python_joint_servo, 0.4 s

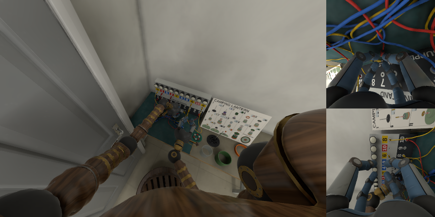R joints 0 -36 -18 118 -105 -53 -37, 469 -279 214, 80 -60 0, 42 57 -70, 36, tips 0 -28 179, 28 0 179, 0 27 179, -28 0 179. L joints -15 30 -32 61 38 -58 -86, 672 -281 32, 13 -57 -81, 56 72 -42, 20, tips 0 20 179, 20 0 179, 0 -20 179, -19 0 179. Torso joints 511. Base. Head -10 54. Camera 106 -15 946, 57 -11 -81, -18 -98 0
right.servo_j([0.000, -0.621, -0.312, 2.055, -1.839, -0.919, -0.639])
right.gripper.move(0.036)
right.move_thumb(0.000, -0.028, 0.179)
right.move_index(0.028, 0.000, 0.179)
right.move_middle(0.000, 0.027, 0.179)
right.move_ring(-0.028, 0.000, 0.179)
left.servo_j([-0.269, 0.532, -0.551, 1.058, 0.670, -1.020, -1.509])
left.gripper.move(0.020)
left.move_thumb(0.000, 0.020, 0.179)
left.move_index(0.020, 0.000, 0.179)
left.move_middle(0.000, -0.020, 0.179)
left.move_ring(-0.019, 0.000, 0.179)
torso.move(0.511)
base.move(0.000, 0.000, 0.000)
head.move(-0.183, 0.948)

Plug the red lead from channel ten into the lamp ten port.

right.servo_j([-0.001, -0.622, -0.311, 2.056, -1.840, -0.919, -0.638])
right.gripper.move(0.035)
right.move_thumb(0.000, -0.027, 0.179)
right.move_middle(0.000, 0.028, 0.179)
left.servo_j([-0.280, 0.543, -0.549, 1.022, 0.679, -0.994, -1.520])
left.move_ring(-0.020, 0.000, 0.179)
head.move(-0.182, 0.947)
